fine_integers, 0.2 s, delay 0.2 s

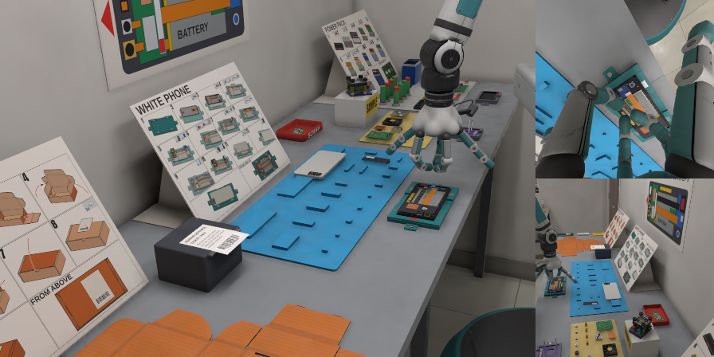R 366 121 64, 0 0 -100, 33 95 0, 17, tips 0 -17 133, 111 -36 131, 9 14 133, -9 13 133, -113 -37 129. Base. Camera 519 1361 576, 16 -90 -39, -99 -15 -6
36621,12059,6449,5185,30971,7,1680,0,-1652,13285,11090,-3592,13106,918,1359,13273,-947,1326,13251,-11274,-3659,12900,0,0,0

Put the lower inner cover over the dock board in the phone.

38353,9157,6440,5236,30925,5,3263,0,-2463,13287,11273,-3650,12918,1432,1975,13277,-1455,2033,13252,-11307,-3661,12871,5,15,0
